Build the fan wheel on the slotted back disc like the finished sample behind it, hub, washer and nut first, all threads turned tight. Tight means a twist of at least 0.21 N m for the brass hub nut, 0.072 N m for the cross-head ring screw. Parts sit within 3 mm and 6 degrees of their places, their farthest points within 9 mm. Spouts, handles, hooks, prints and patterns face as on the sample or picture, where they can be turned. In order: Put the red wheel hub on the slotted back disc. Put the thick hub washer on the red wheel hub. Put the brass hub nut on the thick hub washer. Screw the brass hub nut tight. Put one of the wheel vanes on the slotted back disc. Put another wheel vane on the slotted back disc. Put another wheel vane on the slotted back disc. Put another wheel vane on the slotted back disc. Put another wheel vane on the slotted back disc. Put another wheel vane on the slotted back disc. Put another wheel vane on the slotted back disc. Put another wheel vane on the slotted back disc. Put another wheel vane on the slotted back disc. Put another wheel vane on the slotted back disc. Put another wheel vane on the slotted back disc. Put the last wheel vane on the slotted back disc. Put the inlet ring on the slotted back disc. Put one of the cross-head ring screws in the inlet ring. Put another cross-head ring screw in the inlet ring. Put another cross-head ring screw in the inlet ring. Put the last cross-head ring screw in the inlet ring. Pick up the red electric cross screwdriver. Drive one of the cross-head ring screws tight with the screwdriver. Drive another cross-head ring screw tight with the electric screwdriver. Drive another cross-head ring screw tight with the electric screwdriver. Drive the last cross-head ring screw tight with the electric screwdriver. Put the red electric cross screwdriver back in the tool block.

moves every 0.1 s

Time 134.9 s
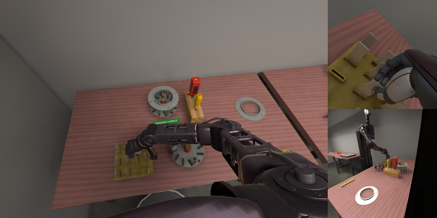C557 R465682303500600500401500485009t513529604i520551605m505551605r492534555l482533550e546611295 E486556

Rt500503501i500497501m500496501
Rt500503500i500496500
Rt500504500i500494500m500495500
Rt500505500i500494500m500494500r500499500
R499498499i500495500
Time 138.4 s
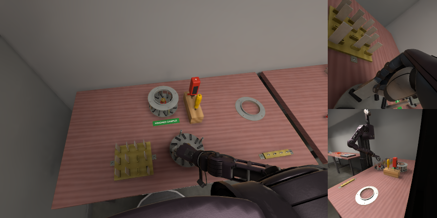C557 R517676300488596525415477547000t513534604i520544605m506544605r491536547l482535543e594603256 E486556

hold
hold
R499499501
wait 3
R499500500501501500500
R498501501502500501500
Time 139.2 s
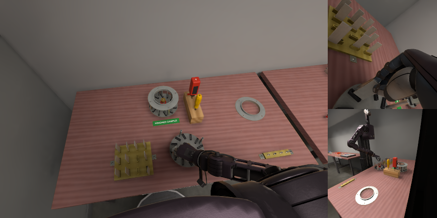C557 R517676300488596525415477547000t513534604i520544605m506544605r491536547l482535543e594603256 E486556

R497502501504499501500
R497503500503499501500
R498503500
R499503500
R499503500
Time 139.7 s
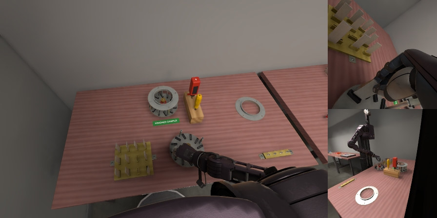C557 R516677301486595528415474546000t513534604i520544605m506544605r491536547l482535543e592605254 E486556

hold
R499502499
R498501499500500499500
R497501499499500498500e500498508
R496501502496501498500
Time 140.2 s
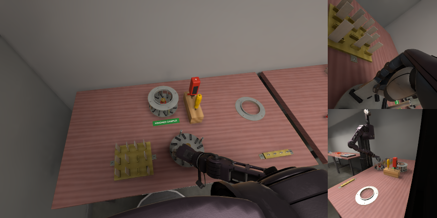C557 R516678300487595528415475546000t513534604i520544605m506544605r491536547l482535543e592606254 E486556

R497502505492501498500
R497502507490501497500
R498502507490499498500
R498502507491498498500
R499502507491497499500
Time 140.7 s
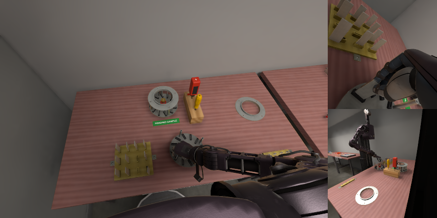C557 R515679302490599514414484549000t513533604i520544605m506544605r491536547l482535543e591602267 E486556

R499502506492497498500
R499500499502501500500
hold
hold
R499500499
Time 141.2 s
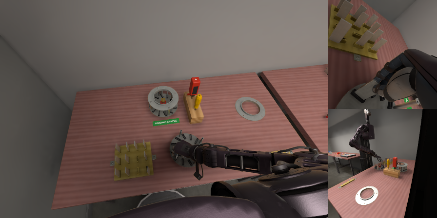C557 R515679303490599513414485549000t513533604i520544605m506544605r491536547l482535543e591602268 E486556

hold
hold
R499501501499499500500
R499502503496499499500
R499502504494498498500
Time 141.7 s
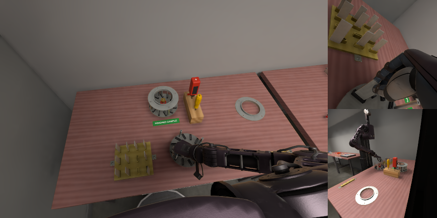C557 R515679303490599511414486548000t513533604i520544605m506543605r491536547l482535543e591601270 E486556

R500503504495497498500
R499500500501501500500
R499500499503502501500
Ri499494498
hold
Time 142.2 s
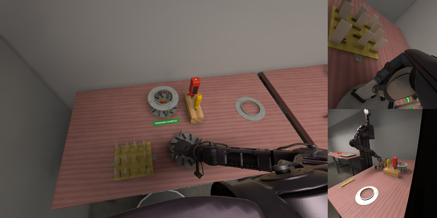C557 R515679303490599510414486548000t513533604i520544605m506544605r491536547l482535543e591601270 E486556

hold
hold
hold
Re499504492
Re499508485
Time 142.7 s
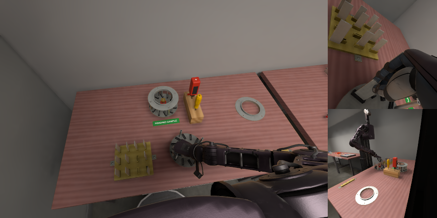C557 R515679303490599510414486548000t513533604i521545606m506544605r491536547l482535543e591602269 E486556

Re498511480
Re497512479
Re496512478
Re494512477
Re493513476
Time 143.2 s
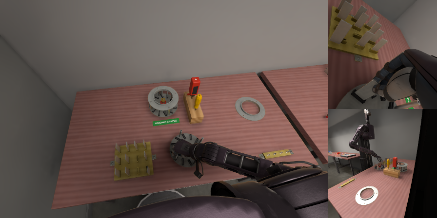C557 R515679303490599510414486548000t513533604i521545606m506544605r491536547l482535543e590607259 E486556

hold
Re496505491
hold
hold
hold
Rt501512496m499495498
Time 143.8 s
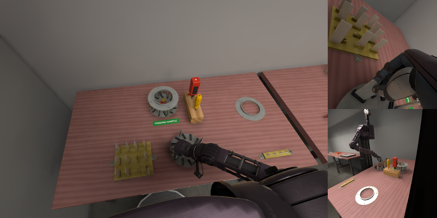C557 R515679303490599510414486548000t513533604i521545606m506544605r491536547l482535543e588609254 E486556

Rt501508497i499496498m499497498
Rt500503499i500499499m500499499
Rt500499500i500501500m500501500
Rt500497500i500503500m501503500
Rt500497500i500504500m500504500
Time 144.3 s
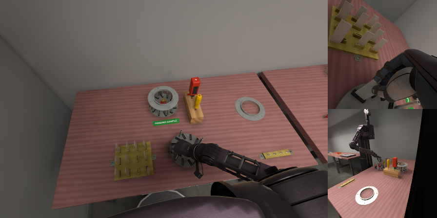C557 R515679303490599510414486548002t513531604i521546606m505545605r491536547l482535543e588609254 E486556

Ri500503500
hold
Rt500501500m501504501
hold
R499501501m501504502
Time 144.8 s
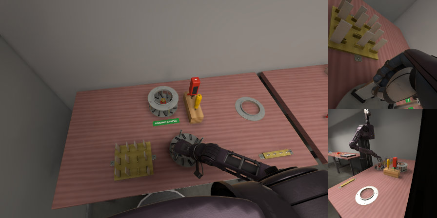C557 R515679303490599511414486548005t513530604i521549605m506546604r491536547l482535543e588609254 E486556

R500501501m501505502
hold
R500499502t500495500i500506500m500511502r500499501l500499501
R499492502m500512502r500498503
R498483502t500495500i499504500m500512502r500499505l500499503
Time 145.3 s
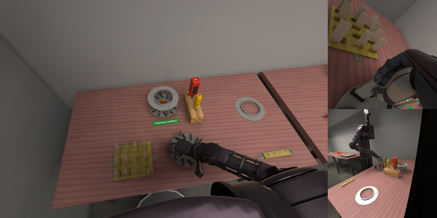C557 R515678304490599511414486548013t513527604i521553605m506553605r491535548l481535543e589609255 E486556

R495472501m499509501l501498504
R490466502500498499500m499499500r500500502l501499505
R475474506499492498500m499495499r500500502
R459488511499485497500l500500503
R446499515498480496500r500500502
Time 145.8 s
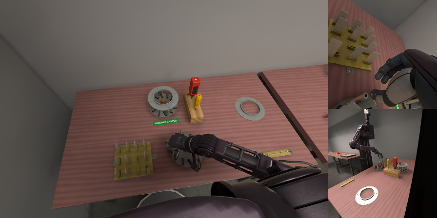C557 R507667306491599509409488540017t513525604i520554605m505556605r491534553l482533549e587609262 E486556

R442503516498479496500r500500502
R442503516498479496500
R443503515498479496500r500500501
R443503514498479496500
R444504514498480496500
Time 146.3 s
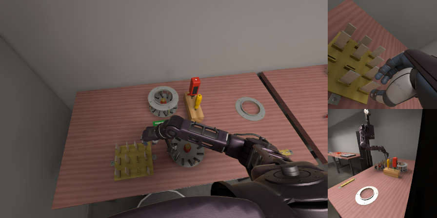C557 R480669313496600503400496507017t513525604i520554605m505555605r491534555l482533550e563614284 E486556

R448510513499482497500
R455517511499485497500
R471522506500491498500
R486521503
R497514500
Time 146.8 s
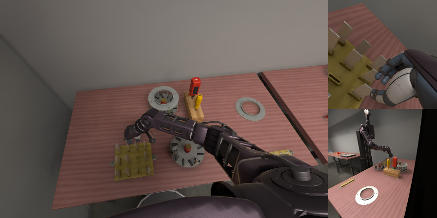C557 R463676317500600501401500486017t513525604i520554605m505555605r491534555l482533550e541614292 E486556

hold
hold
R500500500500500500500
hold
hold
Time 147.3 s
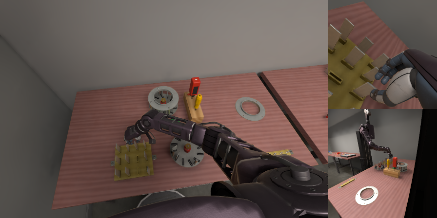C557 R463678317500600501401500486017t513525604i520554605m505555605r491534555l482533550e540614292 E486556

hold
hold
hold
R499500498
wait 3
R499505499499500500500
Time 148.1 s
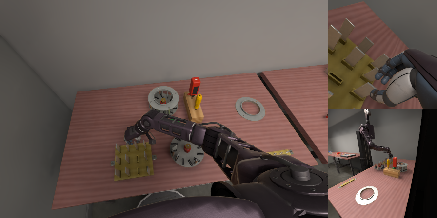C557 R463678317500600501401500486017t513525604i520554605m505555605r491534555l482533550e540615292 E486556

R498510499t500503500i500497500m500496500
R498513499499500500500t500504499i500497499m500498499
R499512499t500503500i500497500m500497500
R499508499t500504499i500498499m500498499
Rt499500500i500499500m500499500
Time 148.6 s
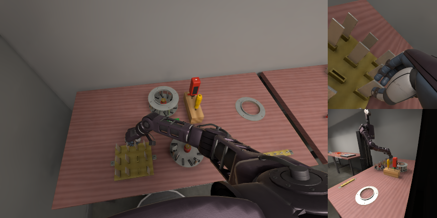C557 R463683317500600500401500486009t513529604i520550605m505551605r491534555l482533550e538615291 E486556

Rt500503499i500498499m500499499
Rt500502501i500497501m500497501
Rt500502501
Rt500502501i500497501m500497501
Rt500504500i500494500m500495500
R500499499t500505500m500495500
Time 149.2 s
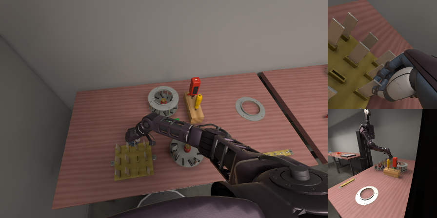C557 R462683317500600500401500486002t513532605i520546606m505547606r491534555l482533550e538615291 E486556

R500492500t500505500i500495499m500495500
R499482500t500506498i499496498m500498498
R499466500t501512495i498494497m500497497r500500498l501500498
R499452499t502516493i498493497m500495496
R500441499r500500498
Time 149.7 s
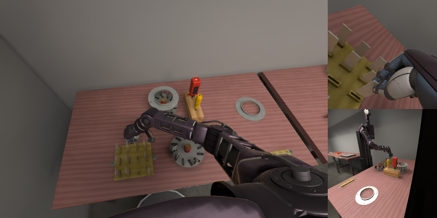C557 R463671317500600500401500486000t513534604i520544606m505546605r491534554l482533549e542613293 E486556

R501440498i498492497m499493496r500500498l501500498
R507442497r500500498
R515447493500501500500r500500498l500500498
R531463487502503499500
R545479482503504498500m500493497r500500498l500500498
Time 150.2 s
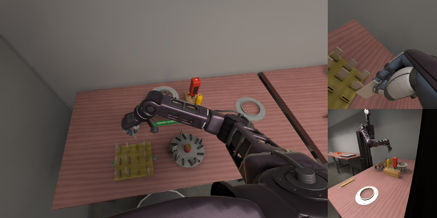C557 R469646315500600502401500488000t513534604i520544606m504545605r492534551l482533546e554607298 E486556

R555493478504505498500
R557498477504505498500
R556500476505505498500r500501498l500501498
R555500477505505497500
R555500477505506497500
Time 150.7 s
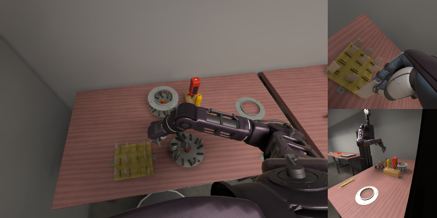C557 R496644305504599510400504496000t513534604i520544606m505545605r492534548l482534544e580601286 E486556

R555502478504506497500
R551509480504505498500
R544517483503504498500i498491497r500501499l500501499
R529528488
R516536493
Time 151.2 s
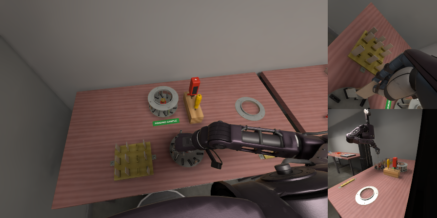C557 R518650296508599515400507505000t513534604i521543606m505545605r492535547l482535543e599588272 E486556

R505541497
R501542499
R499542500
R499541500
R499535500
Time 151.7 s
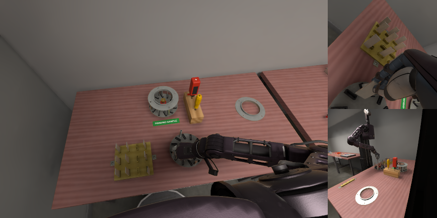C557 R520670296508599515400507505000t513533604i521543606m505545605r492536547l482535542e595596269 E486556

R499525500
R499514500
hold
hold
R499500499
Rt503515494i496492496m500494497r500501500
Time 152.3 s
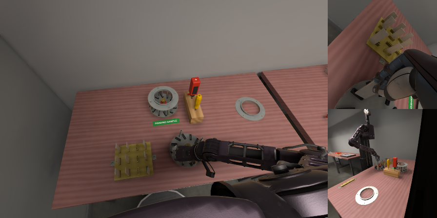C557 R520677296508599515400507505000t513533604i521543606m505545605r492536547l482535542e593599269 E486556

R498500500501503500500
R496499501501508500500
R496500500500510501500
R497501500
R498502500
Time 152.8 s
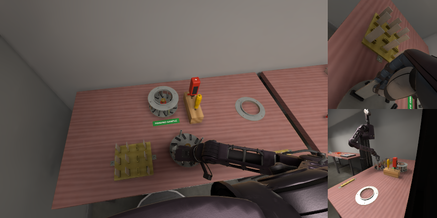C557 R519677296508599514401506514000t513534604i519544606m505545605r492536547l482535542e593602265 E486556

R499502501
R499503500
hold
R499502498
R499502498500500501500
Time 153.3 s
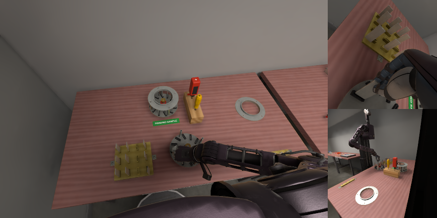C557 R519678296508599514401506514000t513534604i519544606m505545605r492536547l482535542e592602265 E486556

R500502498499499503500
R502502501496499505500
R504502504494499507500
R505502505492499507500
R505502505493498507500
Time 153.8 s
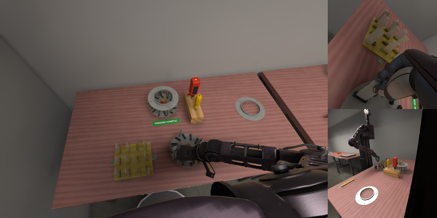C557 R520679296500600508401499513000t513534604i519544606m505545605r492536547l482535542e593599270 E486556

R504502505493497505500i499492497e500488520
R504502506494497505500e499491517
R502502504495497503500e498495511
R500501502498496502500e498499505
R498501500
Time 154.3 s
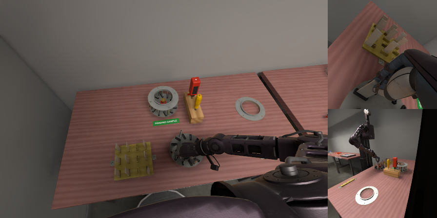C557 R522680298493600499401493508000t513534604i520544606m505545605r492536547l482535542e593595276 E486556

hold
hold
R500500499
R501500499t502510497i499494498m500496498
Rt501503499i500498499m500499499
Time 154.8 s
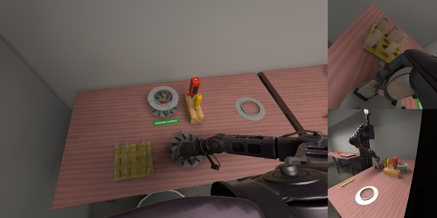C557 R522680298492600499400493506000t513534604i520544606m505545605r492536547l482535542e593595276 E486556

Rt500499500i500501500m500501500
Rt500497500i500503500m500503500
Rt500497500i500504500m500504500
Ri499503500
Ri499504500m500501500r500499502l500499502
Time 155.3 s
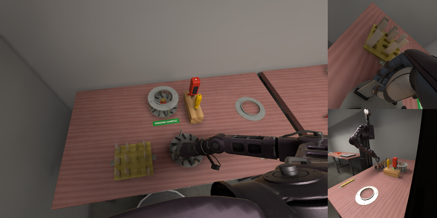C557 R522680298493600499400493506006t513530605i520548606m505549605r492536547l482535542e593595276 E486556

Ri499502500r500498503
R499499500t500495500i500505500m500505500r500498506l501498505
R499492500m500505500l500500503
R498482500l500500502
R496469499r500500502l500500501
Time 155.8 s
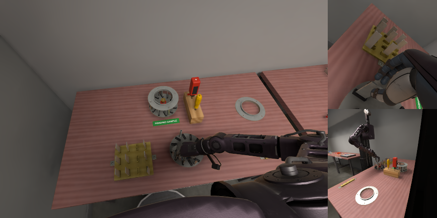C557 R522677298493600499400493506015t513525605i520554606m505554605r492534553l482534547e594593276 E486556

R491463498r500500502l501499503
R475471495500498499500l500500501
R458485492500496499500l500500501
R444497490500495498500r500500501l500500501
R439501490500495498500
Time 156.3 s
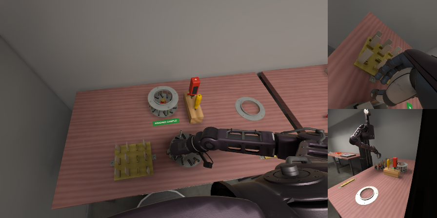C557 R509667295494600499400494502016t513525605i520554606m505554605r492534555l482533549e591596278 E486556

R438503489501494498500
R439503489501494498500
R440503488501494498500
R438503488501495498500
R438503489501495498500
